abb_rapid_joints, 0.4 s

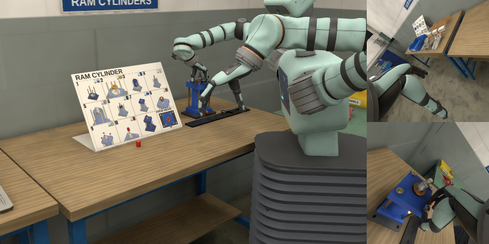R joints 107 85 -103 99 -133 145 -60, 419 -423 158, 1 0 -100, -83 -55 -1, 12, tips 14 22 90, 14 57 92, 6 37 62. L joints 74 147 -50 132 129 -69 57, 328 436 308, 0 0 -100, -94 -35 0, 81, tips 13 10 103, 18 -89 104, 3 -90 105. Torso joints 204. Base. Camera 346 1295 576, 8 -94 -33, -100 -9 1
T_ROB_R: MoveAbsJ [107.2,85.3,-102.8,99.3,-133.1,145.0,-60.4], vmax, fine, tool0;
T_ROB_R: g_MoveTo 11.9;
T_ROB_R: Set_thumb [14.0,22.1,90.2];
T_ROB_R: Set_index [14.4,56.6,91.7];
T_ROB_R: Set_middle [5.7,36.7,61.7];
T_ROB_L: MoveAbsJ [73.7,147.0,-50.0,131.7,128.6,-69.3,57.4], vmax, fine, tool0;
T_ROB_L: g_MoveTo 80.6;
T_ROB_L: Set_thumb [12.7,10.3,103.3];
T_ROB_L: Set_index [17.8,-89.0,104.3];
T_ROB_L: Set_middle [3.4,-89.5,105.2];
Set_torso [203.5];
Set_base [0.0,0.0,0.0];

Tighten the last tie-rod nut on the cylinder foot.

T_ROB_R: MoveAbsJ [111.6,88.4,-106.4,110.4,-140.1,136.7,-73.7], vmax, fine, tool0;
T_ROB_R: g_MoveTo 11.6;
T_ROB_R: Set_thumb [14.1,21.9,90.1];
T_ROB_R: Set_index [14.4,56.4,91.7];
T_ROB_R: Set_middle [5.7,36.9,61.5];
T_ROB_L: MoveAbsJ [73.6,146.8,-50.0,131.6,128.6,-69.3,57.4], vmax, fine, tool0;
